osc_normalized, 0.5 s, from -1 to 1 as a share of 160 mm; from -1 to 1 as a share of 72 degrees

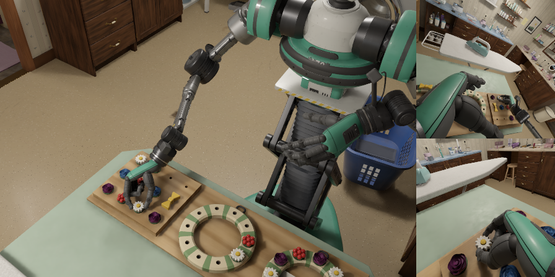R 618 -289 45, 57 38 -73, 55 -83 0, 15, tips 15 25 124, 15 67 125, 7 43 70, -10 40 62, -21 40 56. L 432 76 374, -2 -90 -44, -99 -3 12, 96, tips 15 12 123, 21 -106 124, 4 -106 125, -13 -107 122, -28 -104 102. Camera 1141 282 1021, -61 -39 -69, -54 84 1

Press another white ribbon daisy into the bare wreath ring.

[-0.124, 0.305, 0.266, 0.000, 0.000, 0.007, 1.00, 0.000, 0.000, 0.000, 0.000, -0.010, -0.001, 0.000, 0.000, -0.027, 0.001, 0.007, -0.024, -0.004, 0.000, -0.019, 0.000, 0.000, 0.000, 0.000, 0.000, 0.000, -1.00, 0.000, 0.000, 0.000, 0.000, 0.000, 0.000, 0.000, 0.000, 0.000, 0.000, 0.000, 0.000, 0.000, 0.000, 0.000]
